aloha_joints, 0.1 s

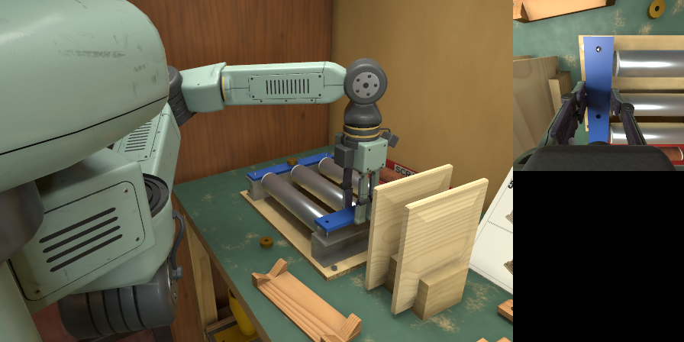R joints -52 110 82 109 68 91 -39, 674 -50 100, 0 0 -100, 35 94 0, 39. Torso joints 611. Base. Camera 104 -343 477, 65 64 -42, 68 -73 -6
[-0.903, 1.924, 1.423, 1.903, 1.188, 1.589, -0.674, 0.33, 0.611, 0.000, 0.000, 0.000]

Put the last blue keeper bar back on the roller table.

[-0.905, 1.919, 1.428, 1.910, 1.196, 1.581, -0.676, 0.25, 0.611, 0.000, 0.000, 0.000]
